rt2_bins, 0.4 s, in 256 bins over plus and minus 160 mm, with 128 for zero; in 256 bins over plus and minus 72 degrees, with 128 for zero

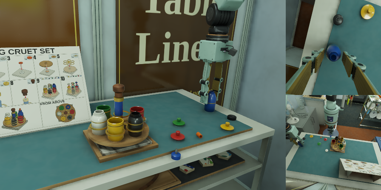R 853 -250 75, -1 0 -100, -17 98 0, 61. Camera 174 451 381, 83 -45 -32, -47 -88 3

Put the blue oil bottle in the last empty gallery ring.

0 128 128 128 128 128 128 195
